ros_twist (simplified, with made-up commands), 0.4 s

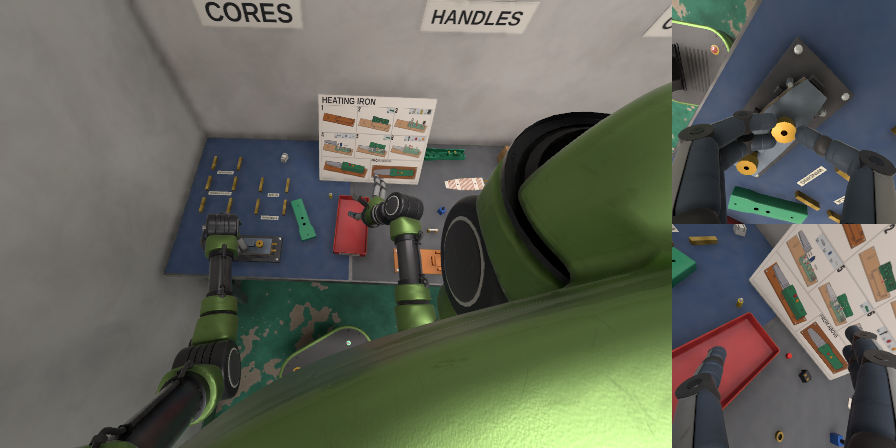R 480 -350 151, 78 -25 -58, 19 -77 60, 126, tips 0 -75 146, 12 74 147, -12 74 147. L 574 78 49, -5 -1 -100, 100 8 -5, 17, tips 0 19 130, 12 -15 131, -12 -14 131. Base. Head -28 63. Camera 88 -31 945, 39 -21 -89, -48 -88 0

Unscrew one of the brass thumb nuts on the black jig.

right_twist: {linear: {x: 0.000, y: 0.000, z: 0.000}, angular: {x: 0.00, y: 0.00, z: 0.00}}
right_gripper: {position: 0.126}
right_thumb: {thumb_x: 0.000, thumb_y: 0.000, thumb_z: 0.000}
right_index: {index_x: 0.000, index_y: 0.000, index_z: 0.000}
right_middle: {middle_x: 0.000, middle_y: 0.000, middle_z: 0.000}
left_twist: {linear: {x: 0.002, y: 0.001, z: 0.001}, angular: {x: 0.00, y: 0.00, z: 1.93}}
left_gripper: {position: 0.001}
left_thumb: {thumb_x: 0.000, thumb_y: -0.012, thumb_z: -0.009}
left_index: {index_x: 0.000, index_y: 0.011, index_z: -0.005}
left_middle: {middle_x: 0.000, middle_y: 0.008, middle_z: -0.002}
cmd_vel: {linear: {x: 0.000, y: 0.000}, angular: {z: 0.000}}
head: {pan: 0.00, tilt: 0.00}
